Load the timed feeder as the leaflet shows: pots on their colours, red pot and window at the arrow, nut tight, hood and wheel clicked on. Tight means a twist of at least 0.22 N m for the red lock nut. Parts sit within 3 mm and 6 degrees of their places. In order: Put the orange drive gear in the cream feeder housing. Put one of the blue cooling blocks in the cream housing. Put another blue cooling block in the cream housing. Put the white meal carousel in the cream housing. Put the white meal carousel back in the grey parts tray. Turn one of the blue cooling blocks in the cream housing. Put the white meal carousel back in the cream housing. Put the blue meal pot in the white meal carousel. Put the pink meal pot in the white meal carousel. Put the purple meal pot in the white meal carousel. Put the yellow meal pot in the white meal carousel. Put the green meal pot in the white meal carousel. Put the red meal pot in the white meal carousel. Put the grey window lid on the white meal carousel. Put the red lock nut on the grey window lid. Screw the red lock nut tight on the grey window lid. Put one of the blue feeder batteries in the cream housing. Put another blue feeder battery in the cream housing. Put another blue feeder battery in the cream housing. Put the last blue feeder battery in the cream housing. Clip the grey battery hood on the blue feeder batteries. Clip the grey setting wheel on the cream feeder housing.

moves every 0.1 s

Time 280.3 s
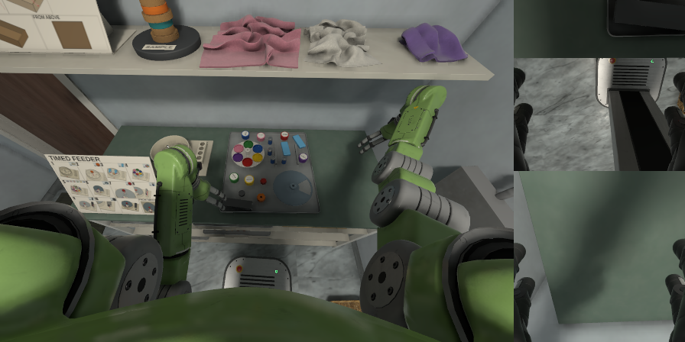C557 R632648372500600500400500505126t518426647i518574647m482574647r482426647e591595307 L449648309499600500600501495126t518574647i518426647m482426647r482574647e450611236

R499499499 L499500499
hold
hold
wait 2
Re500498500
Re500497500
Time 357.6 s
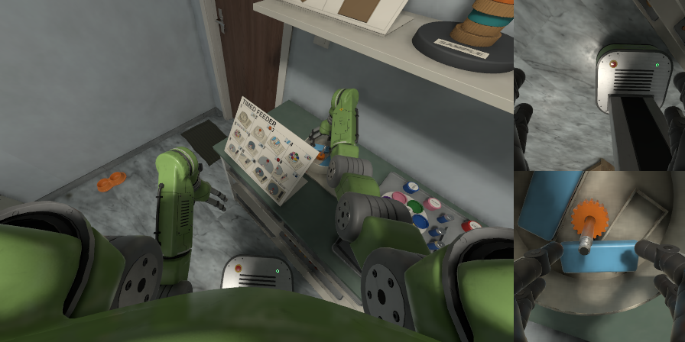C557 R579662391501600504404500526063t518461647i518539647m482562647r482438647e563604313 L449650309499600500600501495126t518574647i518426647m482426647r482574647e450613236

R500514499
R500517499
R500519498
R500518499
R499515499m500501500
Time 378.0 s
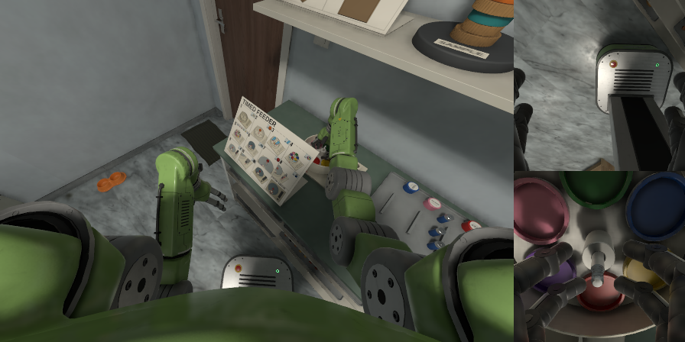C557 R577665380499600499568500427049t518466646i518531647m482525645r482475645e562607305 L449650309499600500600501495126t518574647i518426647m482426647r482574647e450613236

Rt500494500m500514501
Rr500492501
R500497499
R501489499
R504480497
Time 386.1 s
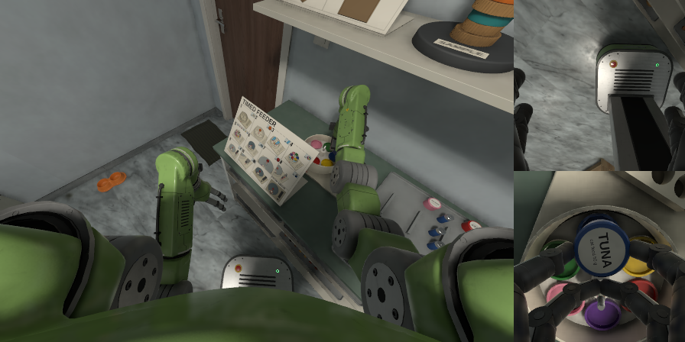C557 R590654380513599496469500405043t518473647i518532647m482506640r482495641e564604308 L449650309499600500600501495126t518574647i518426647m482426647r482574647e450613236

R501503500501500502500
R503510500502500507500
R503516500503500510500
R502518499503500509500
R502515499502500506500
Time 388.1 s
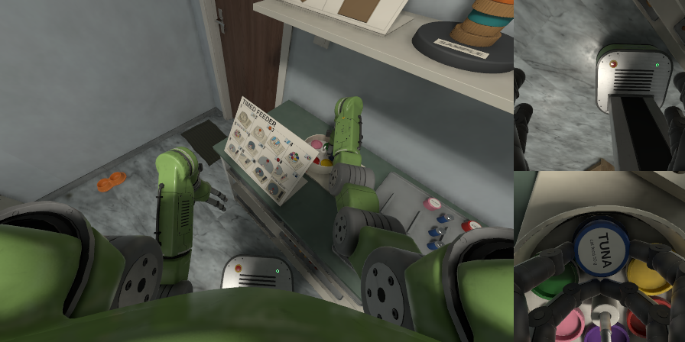C557 R591665380513599495465500406043t518473647i518532647m482506640r482495641e565607308 L449650309499600500600501495126t518574647i518426647m482426647r482574647e450613236

hold
hold
R500499499
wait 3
Rt500484500i500511500
Rt500483500
Rt500481500i500513501
Rt500489499i500509500
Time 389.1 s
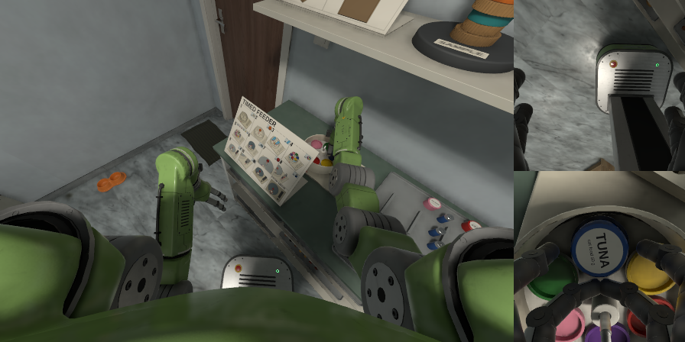C557 R591665380513599495465500406072t518455647i518543647m482506640r482495641e565607308 L449650309499600500600501495126t518574647i518426647m482426647r482574647e450613236

R500500499t500499500i500501500
Rt500505500i500498499
hold
Ri500498500
Rt500502500
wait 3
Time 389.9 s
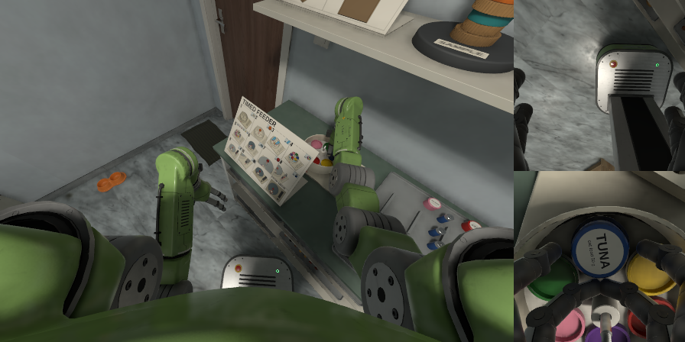C557 R591666380513599495465500406066t518459647i518541647m482506640r482495641e565607308 L449650309499600500600501495126t518574647i518426647m482426647r482574647e450613236

R500489498
R501480497501502500500
R509476493501509501500
R519480486500517501500
R530487480501526502500
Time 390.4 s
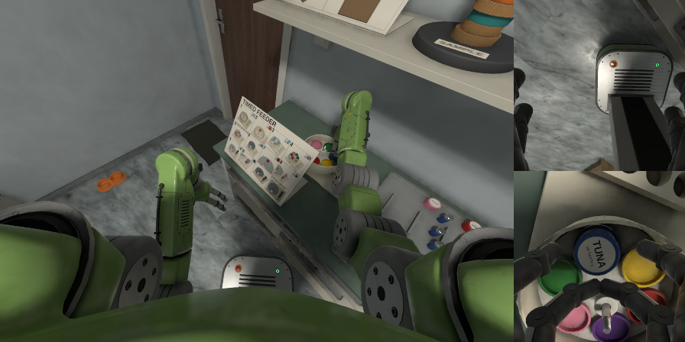C557 R595658377511599495454500411066t518459647i518541647m482506640r482495641e567605307 L449650309499600500600501495126t518574647i518426647m482426647r482574647e450613236

R536495476502531503500
R539499474502533503500
R539501474502534502500
R538502474502534502500
R537504474502534502500
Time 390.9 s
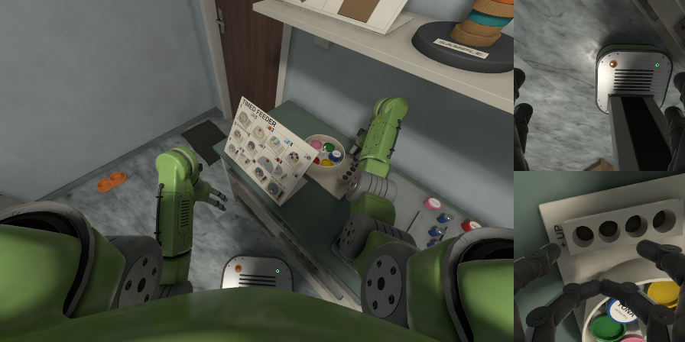C557 R614657365503600494413500451066t518459647i518541647m482506640r482495641e578608301 L449650309499600500600501495126t518574647i518426647m482426647r482574647e450613236

R537503474502534501500
R537503474503534500500
R537503474503534500500
R537504474503533500500
R537503475503533499500
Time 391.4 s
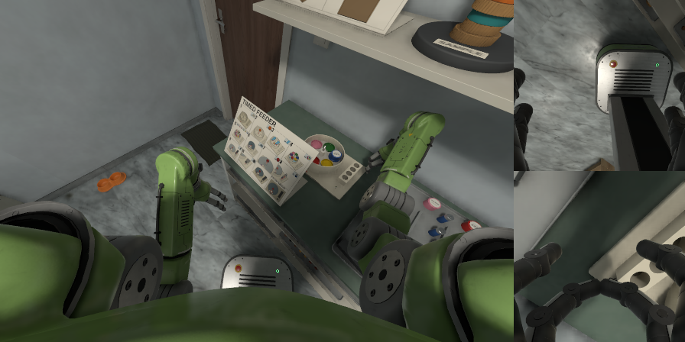C557 R633660353499600499401500510066t518459647i518541647m482506640r482495641e588612293 L449650309499600500600501495126t518574647i518426647m482426647r482574647e450613236

R537503474503534499500
R537503474503534498500
R537503474503534498500
R536503474503534497500
R537503474502534497500
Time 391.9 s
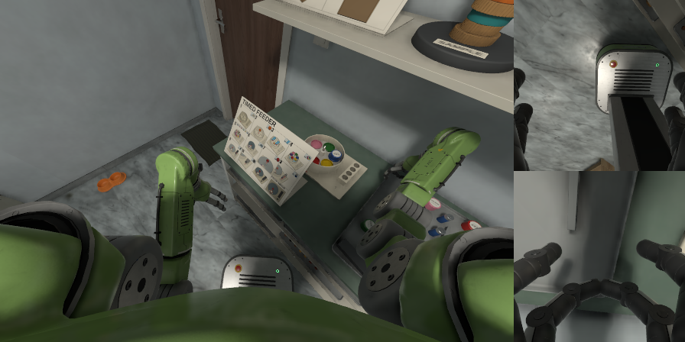C557 R653662340503600504424500566066t518459647i518541647m482506640r482495641e596613286 L449650309499600500600501495126t518574647i518426647m482426647r482574647e450613236

R537503474502534497500
R537503474502534497500
R537503475502533496500
R537503475501533496500
R533503476500531496500
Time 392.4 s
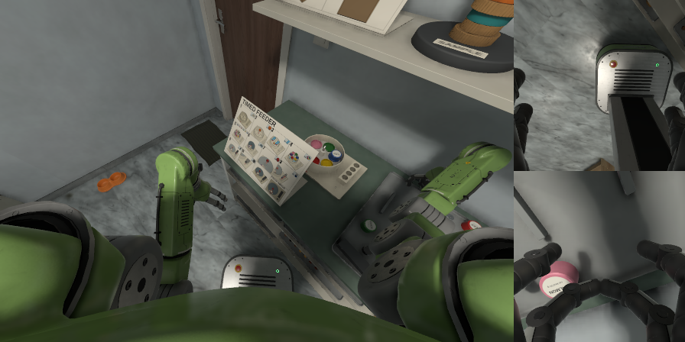C557 R673664327510599503475500597066t518459647i518541647m482506640r482495641e604610281 L449650309499600500600501495126t518574647i518426647m482426647r482574647e450613236

R529502479500527497500
R523504484500521497500
R517505488500515497500
R508504493501508498500
hold
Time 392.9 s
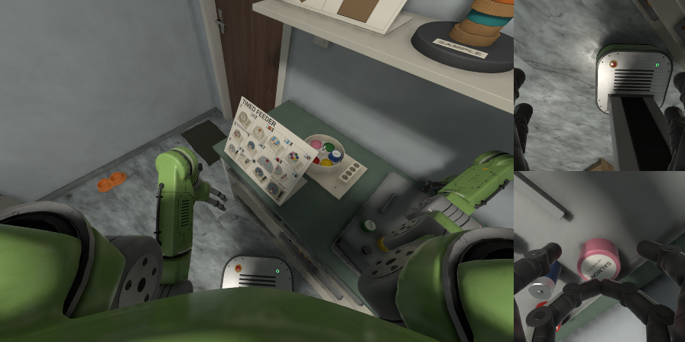C557 R684667320514599499509500600066t518459647i518541647m482506640r482495641e610605280 L449650309499600500600501495126t518574647i518426647m482426647r482574647e449613237

hold
hold
hold
hold
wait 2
Rt501502500i500497500m500532506r500467506
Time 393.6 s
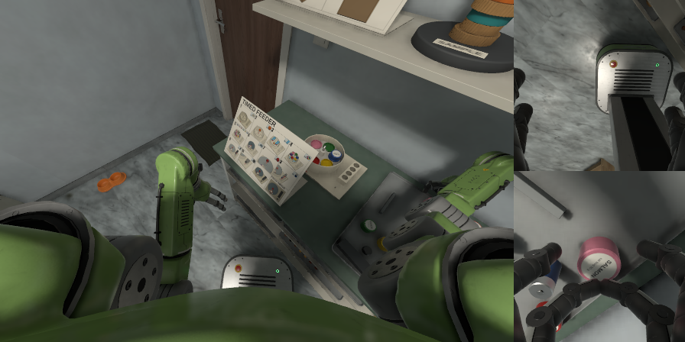C557 R684667320514599499509500600066t518459647i518541647m482506641r482495641e610605280 L449650309499600500600501495126t518574647i518426647m482426647r482574647e450613236

R498499500t501501500i500499500m500535506r500464506
R498500500m500531505
hold
R499500499m500504500r500496500
R499500499
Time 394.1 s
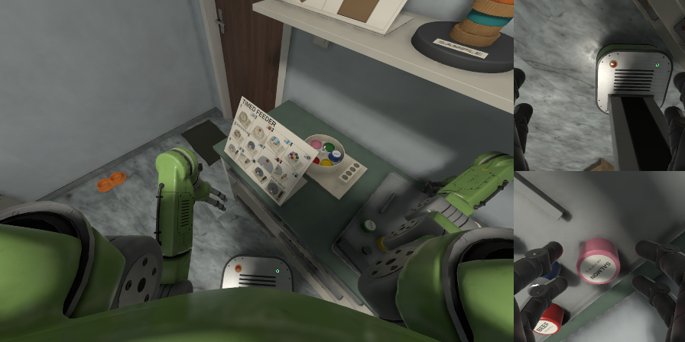C557 R684668320514599499509500600064t519460647i518540647m482540647r482460647e609605280 L449650309499600500600501495126t518574647i518426647m482426647r482574647e450613236

R499501499
R499502499
R498508499499500500500
R498515498
R498514499
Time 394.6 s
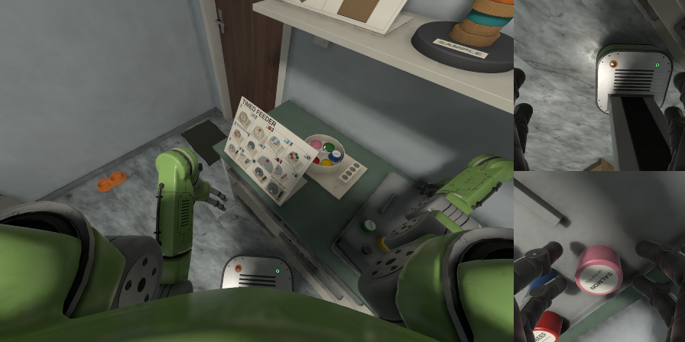C557 R684672320514599498509501600064t519460647i518540647m482540647r482460647e610605280 L449650309499600500600501495126t518574647i518426647m482426647r482574647e450613236

R499508499
R499502499
hold
hold
hold
R499499499t500506500i500494500m500494500r500506500
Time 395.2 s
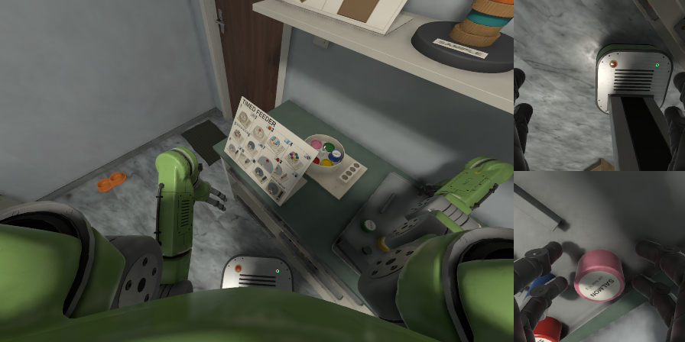C557 R684674320514599498509501600063t519460647i518540647m482540647r482460647e610605280 L449650309499600500600501495126t518574647i518426647m482426647r482574647e450613237

R499500499t500511500i500489500m500489500r500511500
Rt500512500i500488500m500488500r500512500
Rt500512500i500488500m500488500r500512500
Rt500512500i500487500m500500499r500500499
Rt500512500i500487500m500501500
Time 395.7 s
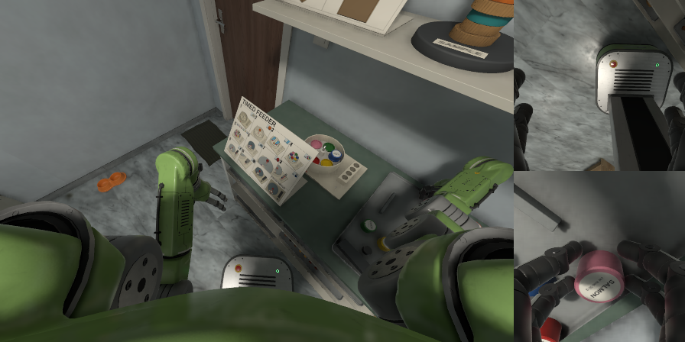C557 R684674320514599498509501600026t519480647i518522647m482532647r482468647e610605280 L449650309499600500600501495126t518574647i518426647m482426647r482574647e450613237

Rt500500499i500498499m500496499r500505499
Rt500503497i500494496m500486497r500514497
Rt500509495i500485492m500475493r500525493
Rt500518492i500475488m500465487r500535487
R499493499m500464486r500535486
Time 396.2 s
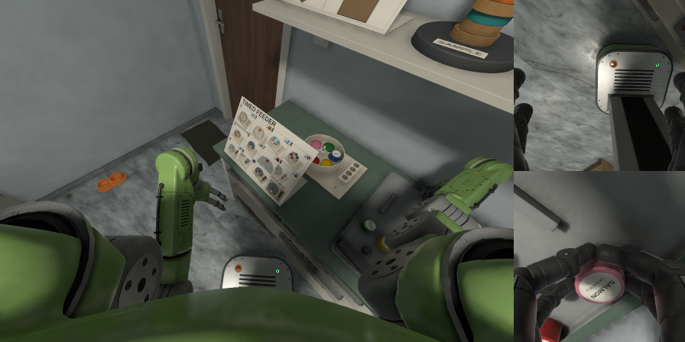C557 R684674320514599498509501600000t519492641i518503639m482530647r482471646e610605280 L449650309499600500600501495126t518574647i518426647m482426647r482574647e450613236

R498485500t500507497i500490496m500465487r500534487
R492478504500497500500t500500501i500500501m500475493r500524493
R482476510500492501500t500493503i500510504m500485497r500514497
R471480518500486500500t500488504i500516506m500493499r500506499
R461486526500482500500t500491502i500513504m500492498r500508498
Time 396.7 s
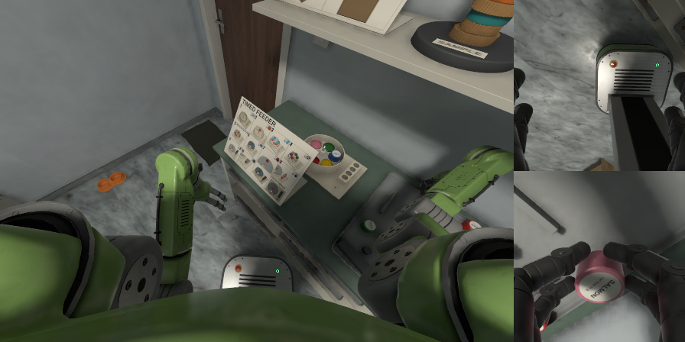C557 R676665325514599500495500600016t519483645i518514644m482531647r482470647e605609281 L449650309499600500600501495126t518574647i518426647m482426647r482574647e449613237

R455490530500479500500t500504498i500495498m500478494r500521494
R454490531500478501500t500516493i500478490m500467488r500533488
R454491531500477501500t500517493i500477488m500464486r500536486
R454491531500477501500t500510496i500486493
R453491531500477500500t500502499i500496498m500470489r500529490
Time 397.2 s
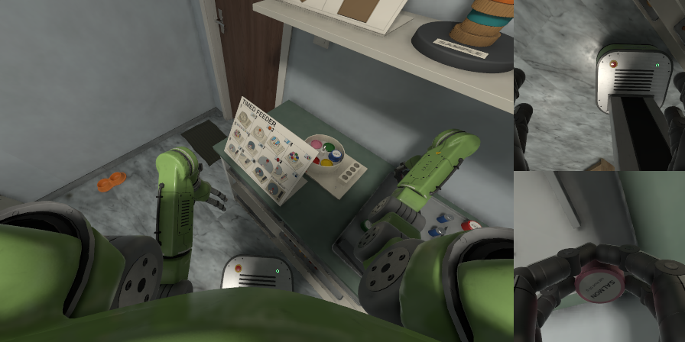C557 R653660341513599506457500590000t519492641i518503639m482530647r482471646e593617285 L449650309499600500600501495126t518574647i518426647m482426647r482574647e450613236

R454491531500477500500t500495502i500505503m500480495r500519495
R454491531500476501500t500489504i500515505m500491498r500509498
R454490531500476501500t500490503i500515505m500492498r500508498
R454490530500477500500t500502499i500498499m500479494r500521494
R455490530500477500500t499514494i500481491m500467488r500533488
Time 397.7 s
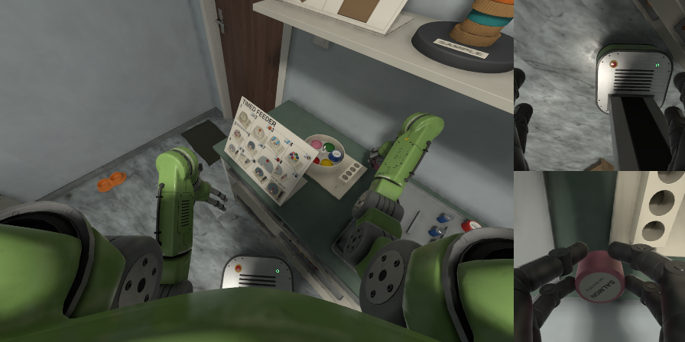C557 R630656358510599510424501565010t519486643i518512643m482530647r482470646e583618290 L449650309499600500600501495126t518574647i518426647m482426647r482574647e450613236

R455491530500477501500t499516493i500477489m500464486r500536486
R454491531500477501500t500510496i500486493
R454490531500477500500t500502499i500496499m500470490r500529490
R455490531500477500500t500496502i500506503m500480495r500519495
R455490530501477501500t500489504i500515506m500491498r500509499
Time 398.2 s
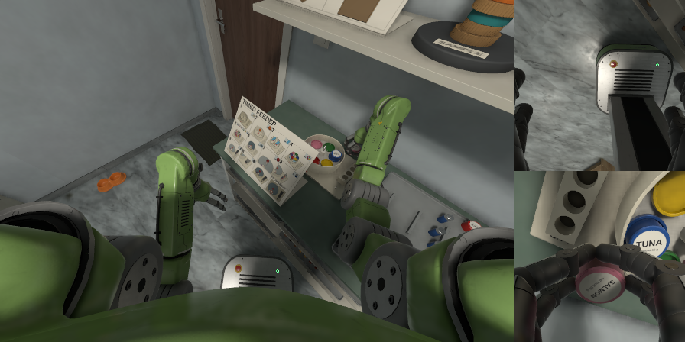C557 R607652374505599512404501529001t518489642i518506641m482530647r482471647e575614298 L449650309499600500600501495126t518574647i518426647m482426647r482574647e450613236

R455490530501477501500t500489504i500515505m500492499r500507499
R455491530501477500500t500502499i500498499m500479494r500521494
R456492530500478500500t500515493i500480490m500467487r500533487
R459497528500480500500t500517492i500477488m500464485r500536485
R463504524501482500500t500510496i500486493m500465486r500535486
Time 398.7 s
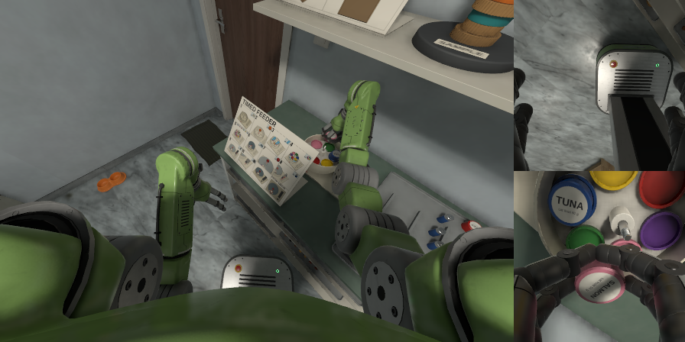C557 R584649389499599513400500490000t518492641i518503639m482530646r482471646e567606308 L449650309499600500600501495126t518574647i518426647m482426647r482574647e450613236

R471511518501486501500t500502499i500496499m500470490r500529490
R481514512501491501500t500495502i500506503m500480495r500519495
R490511506501495500500t500488504i500515505m500491498r500509498
Ri500515505m500492499r500508499
Rt500502499i500498499m500479494r500521494
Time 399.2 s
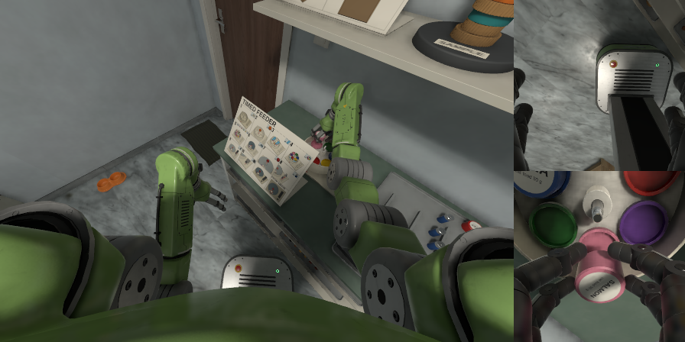C557 R577654394497599513402500478019t518482645i518516644m482531647r482470647e563604311 L449650308499600500600501495126t518574647i518426647m482426647r482574647e450613236

Rt500515494i500480491m500467488r500533488
Rt500517493i500477489m500464486r500536486
Rt500510496i500486493
Rt500502499i500496499m500470490r500530490
R501500499t500495502i500506503m500480495r500520495
Rt500489504i500515505m500491498r500509498
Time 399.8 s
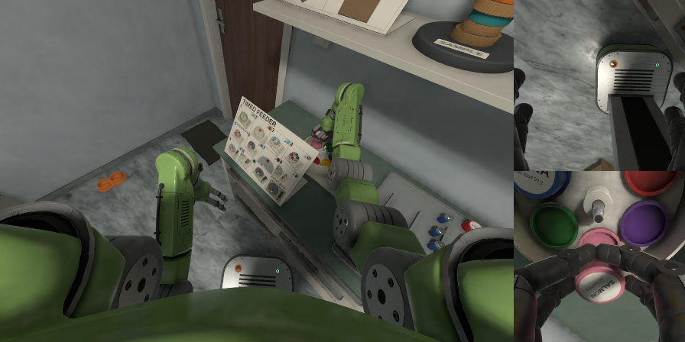C557 R577654394497599513402500478000t518491642i518505640m482530647r482470647e563605311 L449650309499600500600501495126t518574647i518426647m482426647r482574647e450613236

Rt500489503i500515505m500492498r500508498
Rt500502499i500498499m500479494r500521494
Rt500515494i500480491m500467488r500533488
Rt500517493i500477489m500464486r500536486
Rt500510496i500486493
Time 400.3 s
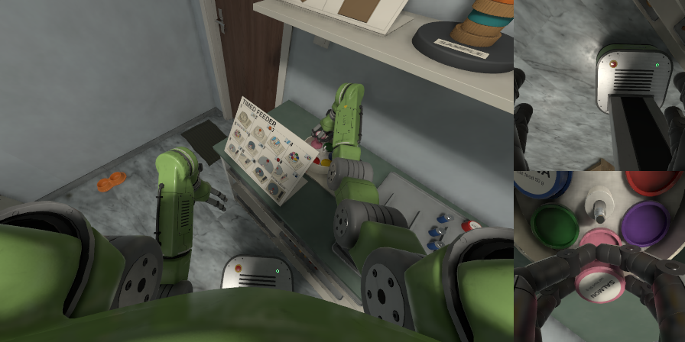C557 R577654394497599513402500478000t518492641i518503639m482530647r482471647e563605311 L449650309499600500600501495126t518574647i518426647m482426647r482574647e450613236

Rt500501499i500497499m500471490r500529490
Rt500495502i500506503m500481495r500518495
Rt500488504i500516506m500492499r500508499
Rt500489504i500516506m500493499r500506499
Rt500499500i500501500m500483495r500517495
Rt500513495i500482492m500470490r500530490
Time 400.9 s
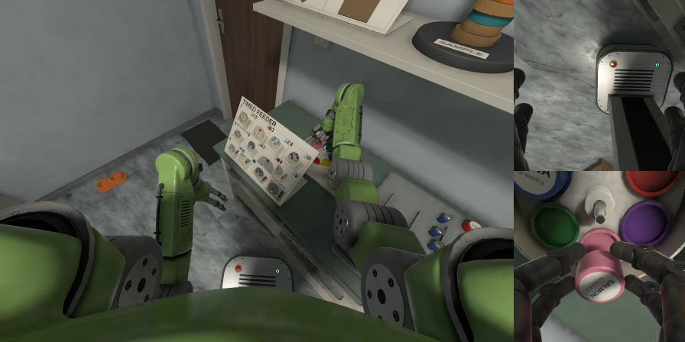C557 R577654394497599513402500478019t518482645i518517645m482530647r482470647e563605311 L449650309499600500600501495126t518574647i518426647m482426647r482574647e450613236

Rt500518492i500475488m500464486r500536486
R499500498i500483491
R499506499496500499500t500504498i500495497m500469488r500532488
R499513499492500498500t500497502i500504502m500478494r500522494
R499516500491500498500t500490504i500513506m500489498r500511498
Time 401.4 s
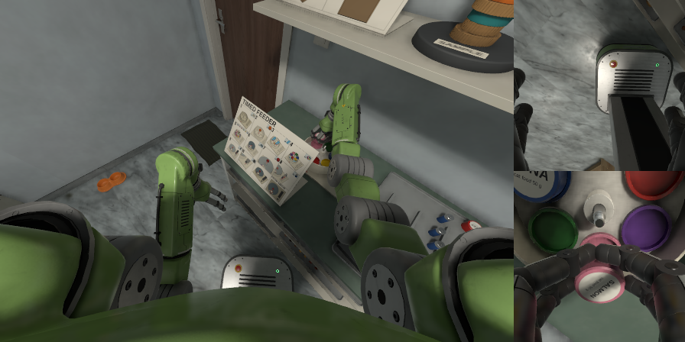C557 R577657394498600508402500478000t518491642i518504640m482530647r482470647e563601314 L449650309499600500600501495126t518574647i518426647m482426647r482574647e450613236

R499517499493501498500t500488504i500517506m500494499r500507499
R499512499t500499500i500502500m500482495r500519495
R499507498499500499500t500512495i500484492m500469489r500531489
R499503499t500517492i500477488m500464485r500536485
R499501501501500500500t500511495i500484492m500464486r500535486
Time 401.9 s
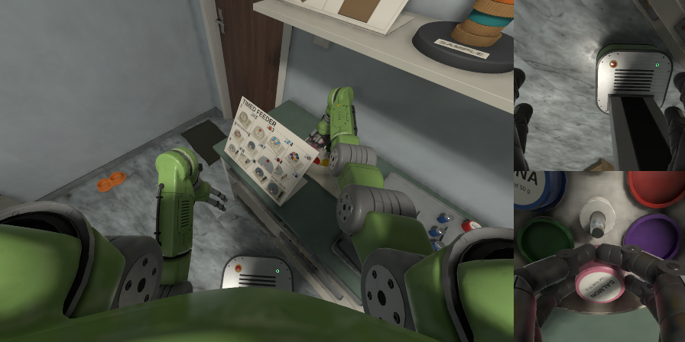C557 R577663394501600501402501478000t518492641i518503639m482530647r482471647e563596318 L449650308499600500600501495126t518574647i518426647m482426647r482574647e450613236

R499502500504500501500t500504498i500495498m500468488r500531488
R500502498507500501500t500497502i500504503m500478494r500522494
R501504495509500502500t500490504i500513506m500489498r500511498
R501504494510500502500t500488504i500517506m500493499r500506499
Rt500499500i500502500m500481495r500518495
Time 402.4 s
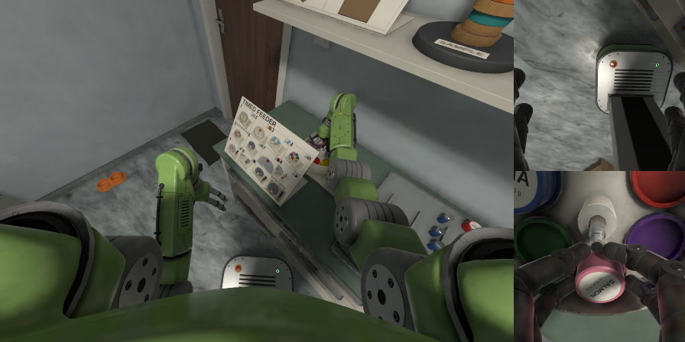C557 R577665394498599512402501479015t518483645i518514644m482530647r482470647e563607310 L449650308499600500600501495126t518574647i518426647m482426647r482574647e450613236

R500500498503500501500t500512495i500484492m500469489r500531489
Rt500517492i500476488m500464485r500536485
R499500499500500500500t500511495i500484492m500465486r500536486
Rt500504499i500495498m500469489r500532489
Rt500497502i500504503m500479494r500522494
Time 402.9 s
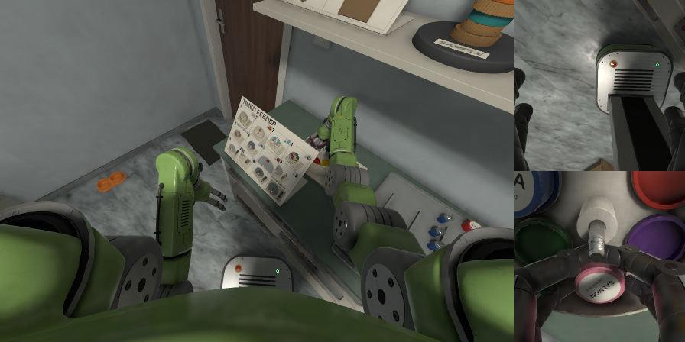C557 R577666394497599515402501479000t518492641i518503639m482529646r482470647e563609309 L449650309499600500600501495126t518574647i518426647m482426647r482574647e450613236

Rt500490504i500513506m500489498r500511498
R500499499t500488504i500517506m500494499r500507499
Rt500496501i500507502m500487497r500514497
Rt500509496i500488494m500474492r500526492
Rt500518492i500475488m500464486r500536486
